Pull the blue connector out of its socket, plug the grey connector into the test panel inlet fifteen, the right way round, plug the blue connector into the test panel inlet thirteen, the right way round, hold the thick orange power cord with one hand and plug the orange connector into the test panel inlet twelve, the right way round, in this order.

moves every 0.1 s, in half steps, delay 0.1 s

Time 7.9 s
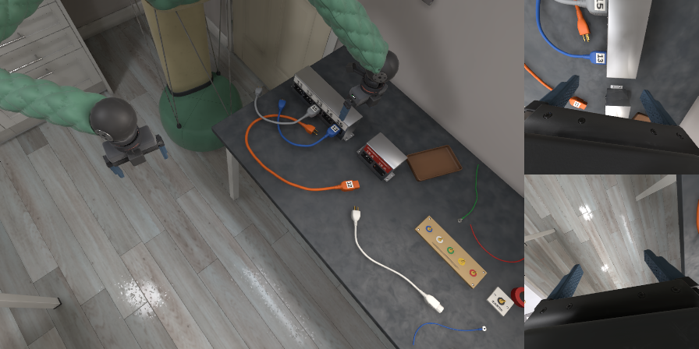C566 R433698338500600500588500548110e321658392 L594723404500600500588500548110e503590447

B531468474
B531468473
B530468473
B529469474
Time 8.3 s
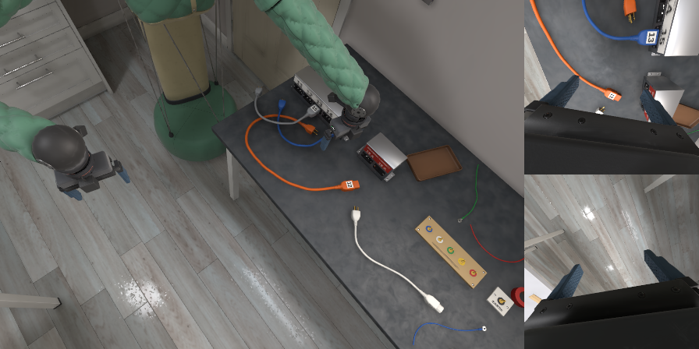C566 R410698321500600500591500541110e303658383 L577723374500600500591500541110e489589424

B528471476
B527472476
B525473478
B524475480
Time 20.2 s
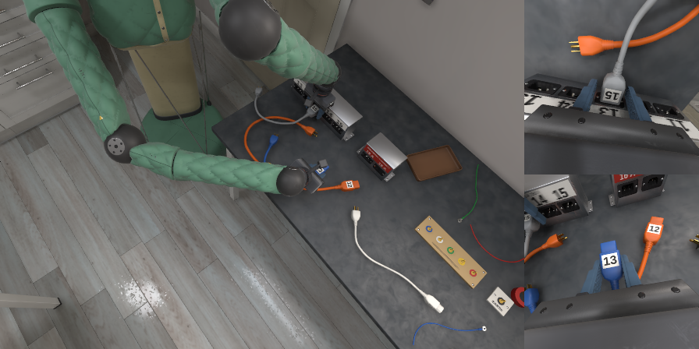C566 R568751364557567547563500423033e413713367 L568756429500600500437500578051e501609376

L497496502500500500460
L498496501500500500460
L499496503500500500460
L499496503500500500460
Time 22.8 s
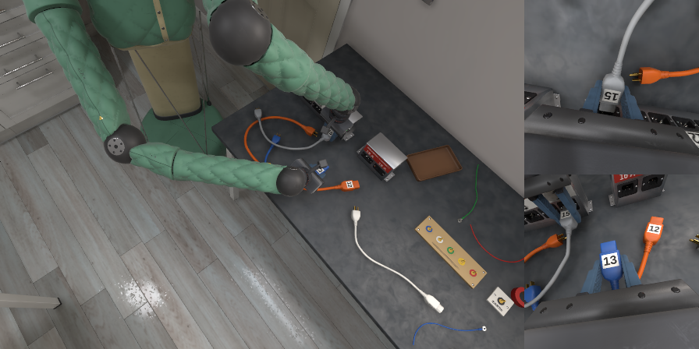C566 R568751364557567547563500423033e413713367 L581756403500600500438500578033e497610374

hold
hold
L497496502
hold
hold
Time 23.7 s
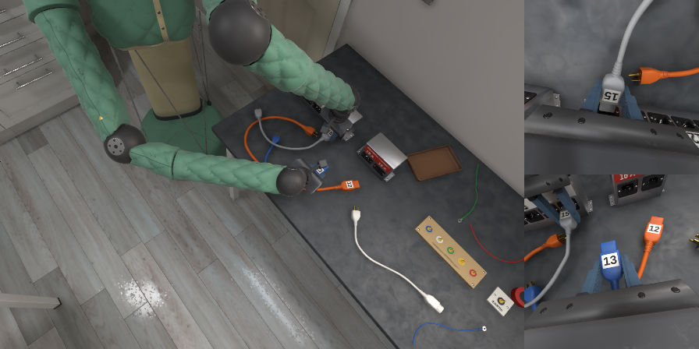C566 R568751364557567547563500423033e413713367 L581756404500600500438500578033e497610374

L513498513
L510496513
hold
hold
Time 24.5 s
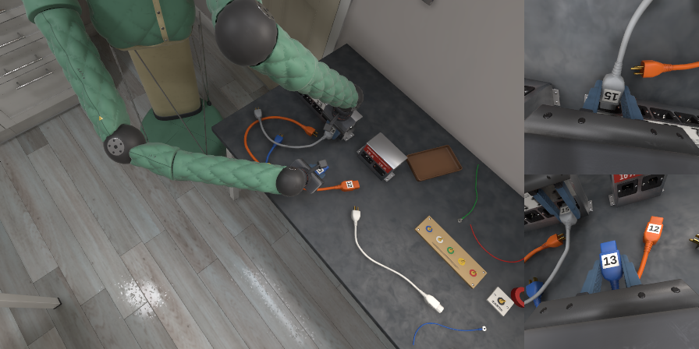C566 R568751364557567547563500423033e413713367 L583756406500600500438500578033e500611375

L530496529e501550487
L529496527e499554487
L528496525502498496500
hold
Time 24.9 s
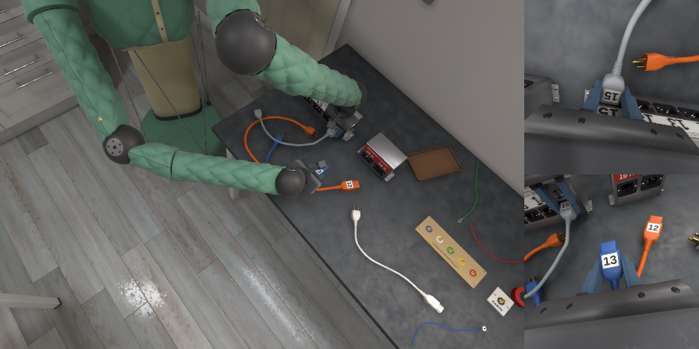C566 R568751363558567547563500422033e413713367 L586756408498600499438500579033e501616373

hold
hold
L507494507
L494494499
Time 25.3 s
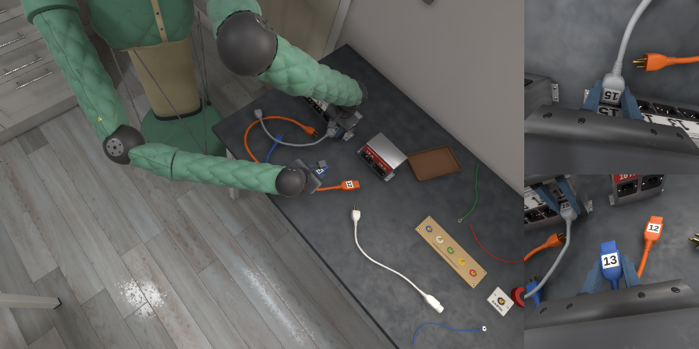C566 R568751364557567547563500423033e413713367 L586756408498600499437500578033e501616374

L492494498
hold
hold
hold
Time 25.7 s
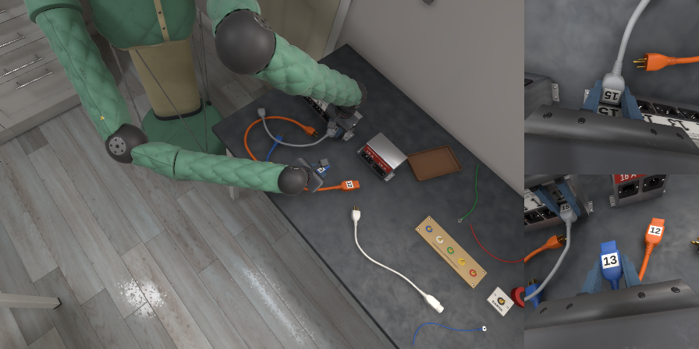C566 R569751365557567547564500423033e414713367 L586756408499600499437500578033e499616373

hold
hold
L494494501502500499513
hold
hold
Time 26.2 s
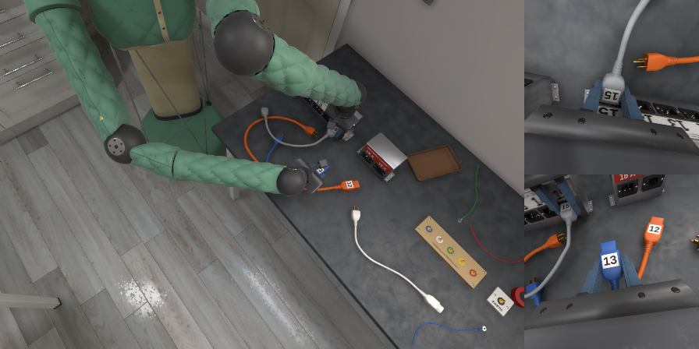C566 R568751364557567547563500423033e413713367 L586756408499600500437500578033e498616373

hold
hold
hold
L498492501
L501472502
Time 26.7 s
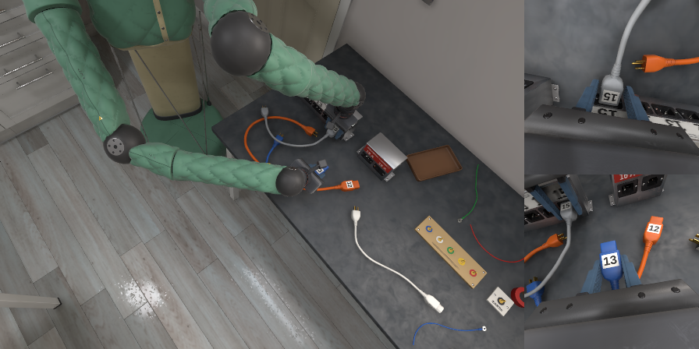C566 R568751364557567547563500423033e413713367 L585756407500600500437500578046e497616373

L501446502
L500420500e478460507
R494492506 L502404496499500498503e476452510
R494480528 L524406482e486464508
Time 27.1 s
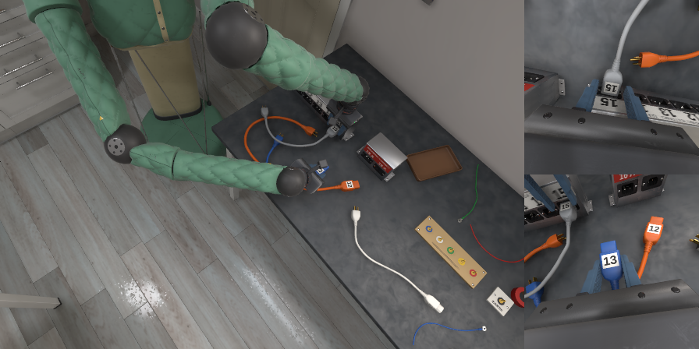C566 R568751364557567547563500423033e413713367 L586747407500600500437500578046e494610374

R492468555 L548422468e509484506
R487466586 L569444455e527506502
R481472609 L575454451501498502503e533516500
R475482622 L563464458e532522499
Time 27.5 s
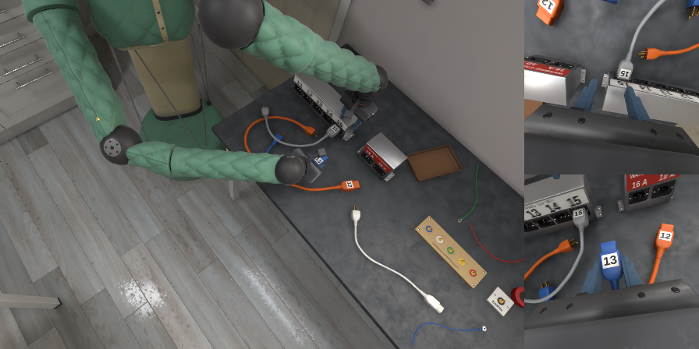C566 R567747374557567547563500422033e410714366 L594731401500600500437500578049e494603376

R470492622 L543472471e525518499
R468498626 L521482485
R468502623
R476508621502500499500 L497496502499500498500
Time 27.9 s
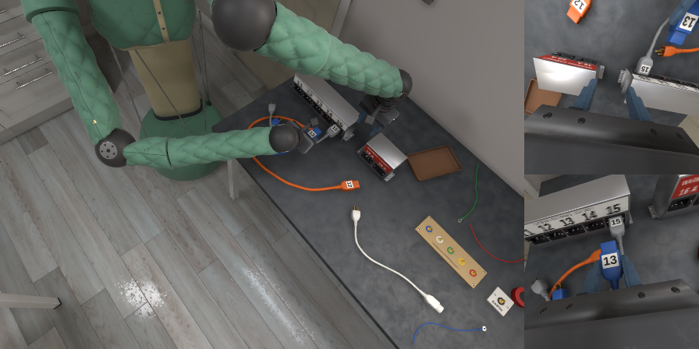C566 R562745399557567547563500422033e404718366 L605726394499600501437499577052e498603377

R488520616
R506538588
R522546555
R526534531
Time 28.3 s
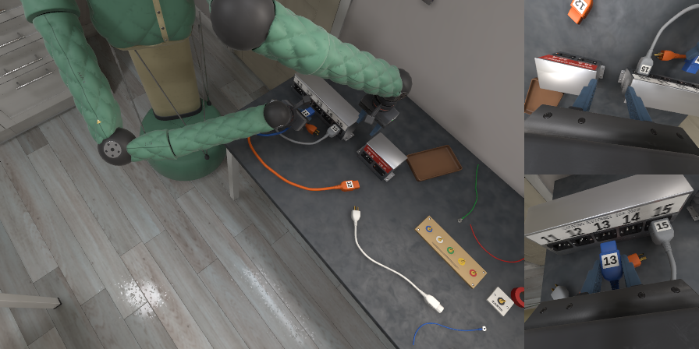C566 R559750421558567547563500423033e405724370 L605726394500600500437500577052e498603377

R520512521e525514525
R509496511
hold
hold
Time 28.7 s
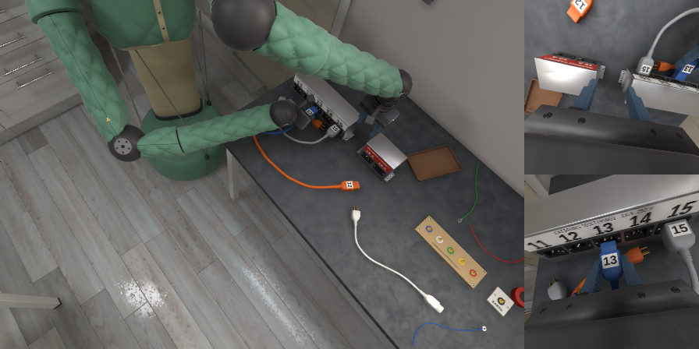C566 R564755426557567547563500423033e409727375 L605726394500600500437500577052e498603377

hold
R498498501
hold
R499496503
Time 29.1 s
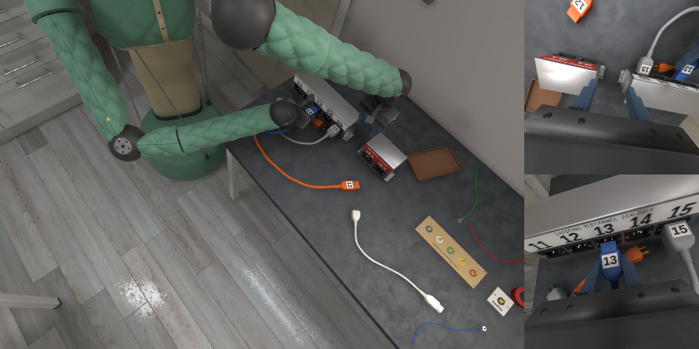C566 R564755426558567547563500423033e409727375 L605726394500600500437500577052e498603377

R504496507
R509498511
R514498515
R514498515
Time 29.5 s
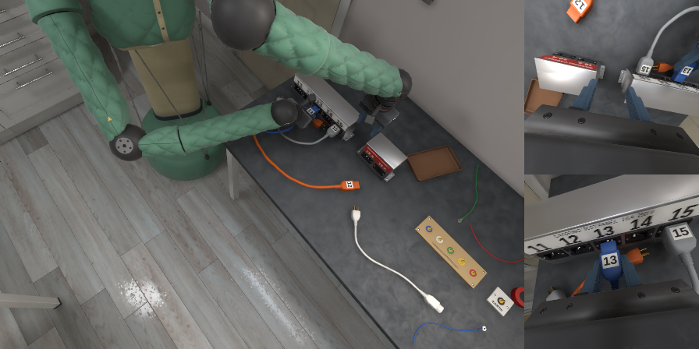C566 R565755427557567547563500423033e410727375 L605726394500600500437500577052e498603377

hold
L498496501
hold
hold
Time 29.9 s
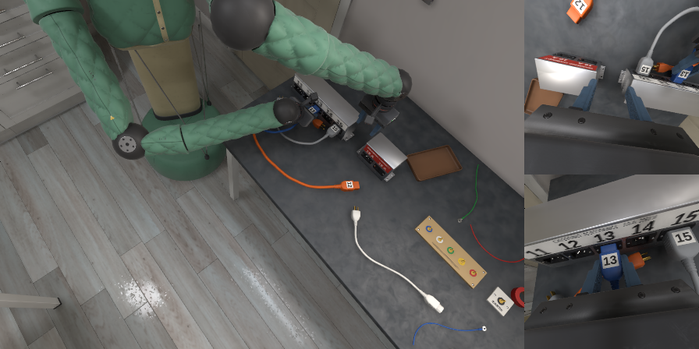C566 R567755428557567547563500423033e412726376 L605726394500600500437500577052e498603377

R514496515
R525496525
R532496529
R532498529
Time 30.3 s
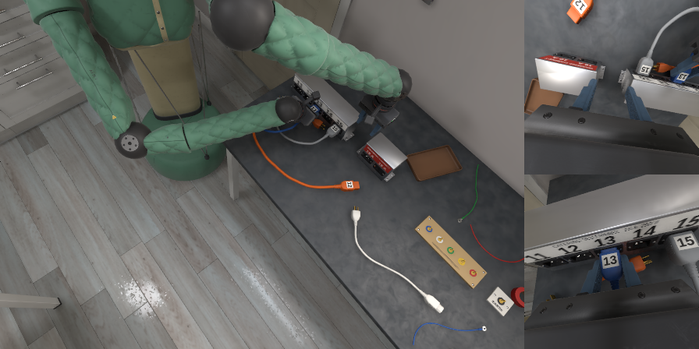C566 R568755429557568547564500423033e414726377 L605726394500600500437500577052e498604377

R530498529
R524498523502502496500
hold
hold
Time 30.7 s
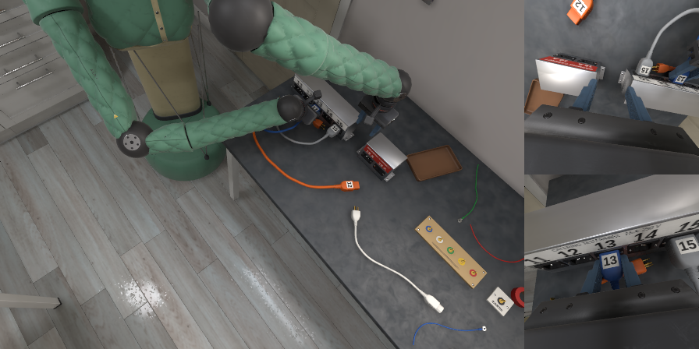C566 R569755430557568547564500423033e416725378 L604726394500600500437500578052e499604377

R508496509
R496496500
R494496499
R496496500
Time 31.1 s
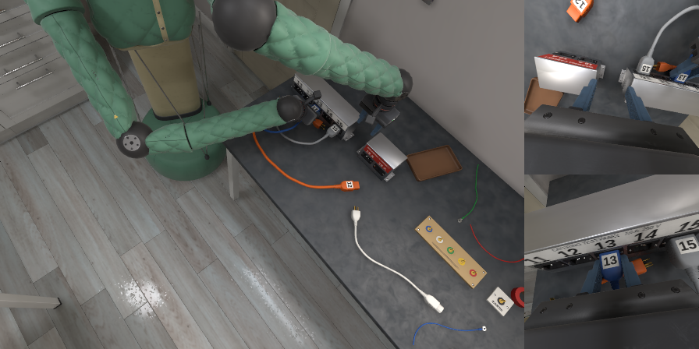C566 R569755430557567547564500423033e415726378 L606726395500600500437500577052e499604377

hold
R497496502
R496496500501500497513
hold
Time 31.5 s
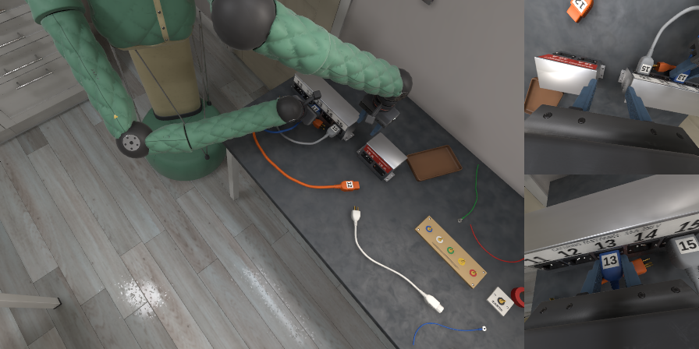C566 R569755430557567547563500423033e415726378 L605726395500600500437500577052e498603377

hold
R494496499500500500500
R494494499 L497496499500502500500
R480476487 L494502487500508500500
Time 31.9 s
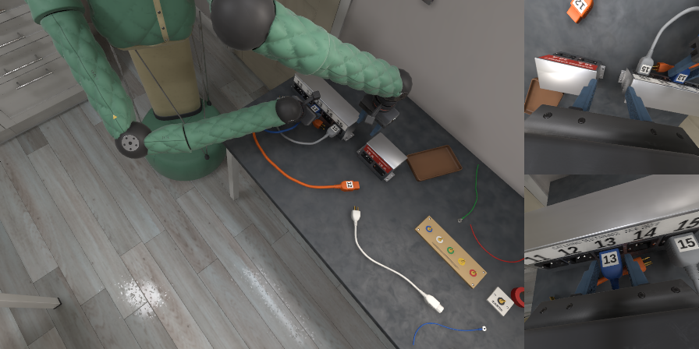C566 R569755430557567547563500423046e414726377 L605726394500600500437500578052e498603377

R460456470500502500500 L491510470500514500500
R440436445500510504500 L486514452500520500500
R428432430502524511497 L484518440499526498500e494530490
R430452419501546521500e441476454 L483520435499528498500e496530490
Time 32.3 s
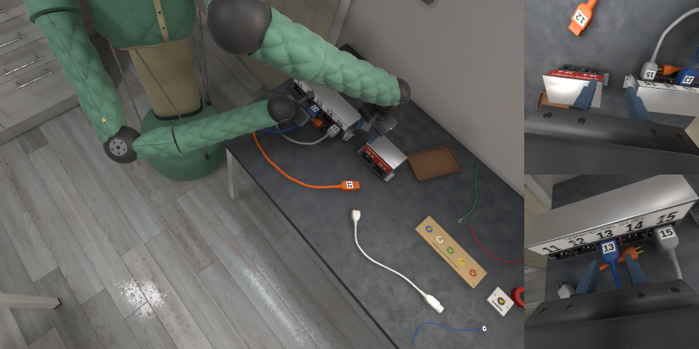C566 R560746422558568544559502420046e407723371 L603729387500600500446499584052e496606376

R439478418501564528500e455484469 L483520435500528500500e498532489
R448492420501572532500e471486480 L487518437500528500500
R448496420501576535497e483486485 L486520436500530500500
R447498422501574535500 L484522437500530500500
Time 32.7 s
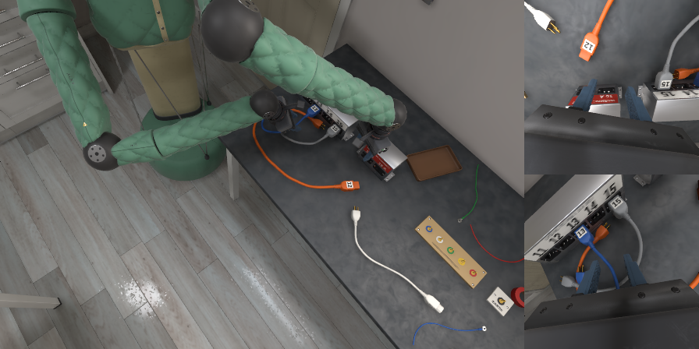C566 R548741404558579519517511402040e397719363 L601733373500600501464499593052e494609374

R445496423501574535500 L484522437497528499500
R443496420501576535500 L485524439497526499500
R443498424502574534496 L487528445500524500500
R444512429502574534500 L487544461500520500500e514548492
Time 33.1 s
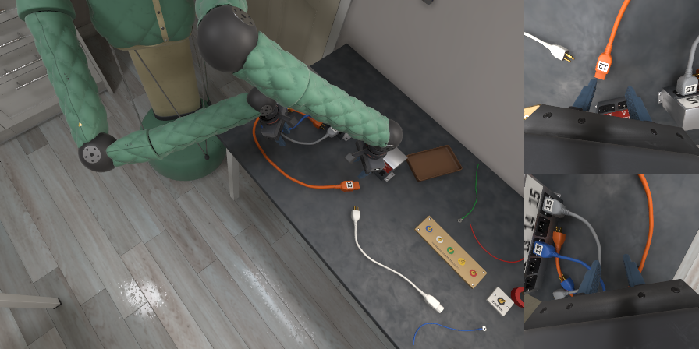C566 R537741388540591493463509408036e395716361 L598739360500600500483500599052e492614372

R448528436500568531500 L491552475499512498500
R466546460499544522500 L496548490
R483554485 L496536498
R493538500 L498516501
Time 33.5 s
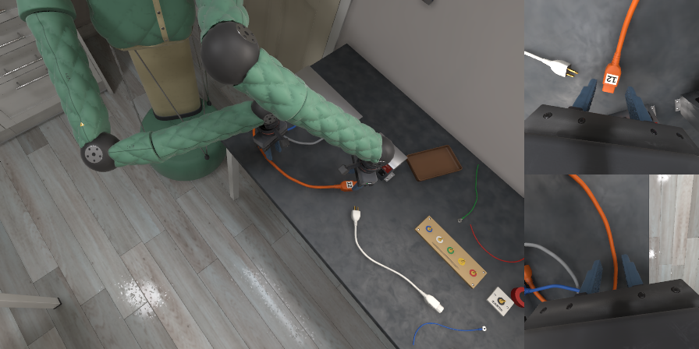C566 R528749376519597483430501429036e397716361 L597750355500600501491500600052e492621371

R497514502 L498504504
hold
hold
R502516499 L497514502500502500500
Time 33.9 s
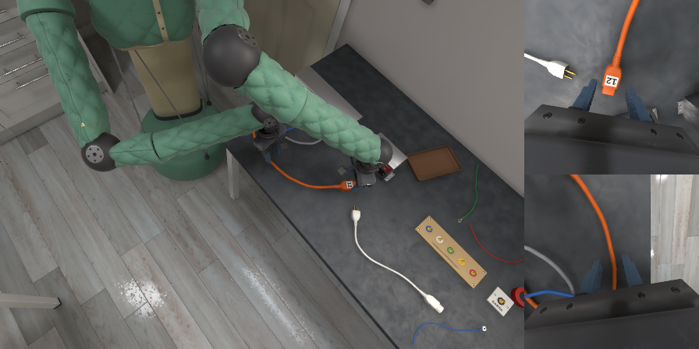C566 R528752376518597482430500429036e396718362 L597752355501600500491500600052e493623371

R505534497 L497534502e522536498
R508546495 L497548502500502500500e527546497
R507542493 L498544501
R504534495 L496536500
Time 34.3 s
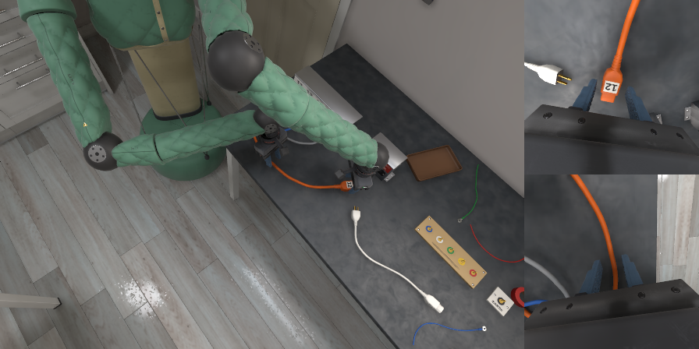C566 R530759375518597482430500429036e397720363 L597759355500600500492500600052e495626371

R501524497 L497524502
R500510500 L497508502
hold
hold
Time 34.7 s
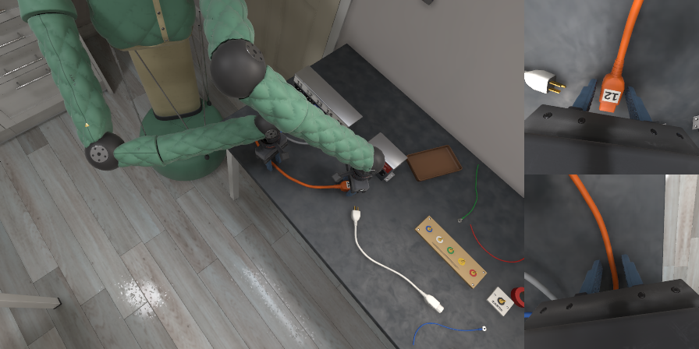C566 R530764375518597482430500429036e397722365 L596764355500600500492500600052e496630370

R498496501500498500464 L499496503498500501460
L498496501498500501460
L498496501500500500460
L498496501500500500460
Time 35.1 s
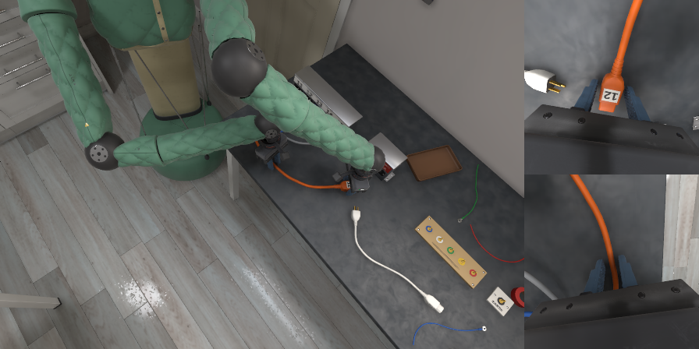C566 R531764375518597483430500428015e397721365 L596764355500600500492500600037e497630370

L498496501500500500490
L498496501500500500490
L497496502500500500490
hold
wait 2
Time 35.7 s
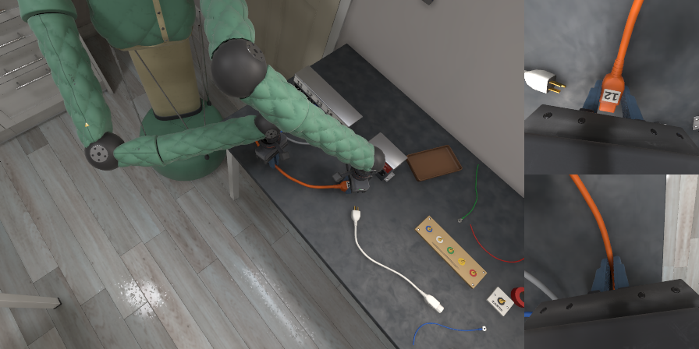C566 R530764375518597483430500428009e397721365 L596764355500600500492500600033e497630370

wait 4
R497496502
hold
hold
hold
R498472501 L498462501
R495448503 L496430505e489474502
R480434505 L483406525500496500500e479450504
